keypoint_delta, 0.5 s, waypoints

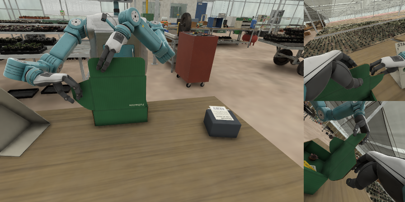R -289 297 534, 56 82 -10, 81 -57 -14, 30, tips 15 24 124, 22 69 125, 4 69 125. L -185 180 581, -52 85 -9, -17 0 98, 36, tips 15 -22 124, 21 -73 126, 4 -73 126. Base. Camera 1287, 2 49 87, 100 -3 0

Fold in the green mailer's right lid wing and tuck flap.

R497499501509494500493506503t500506500i500496500m500493500 L499500500502500490497501517t500493501i500509500m500509500 B500500500
